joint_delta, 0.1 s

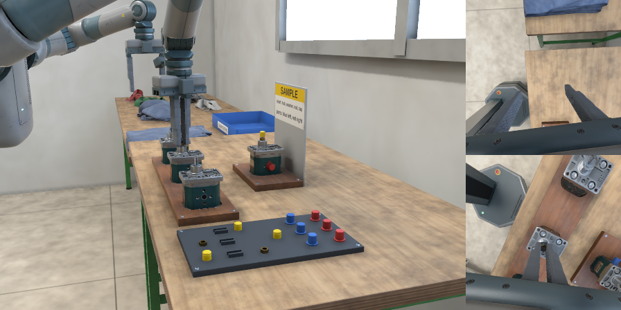R joints 119 11 -120 114 110 -59 161, 485 2 124, -1 0 -100, 95 32 -1, 12. L joints 106 81 -88 116 -80 105 -47, 449 493 213, 0 1 -100, 99 10 0, 95. Torso joints 721. Base. Camera 310 -1114 368, 26 93 -25, 96 -27 -1

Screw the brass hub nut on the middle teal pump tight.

R495503506501493493450488 B500500500
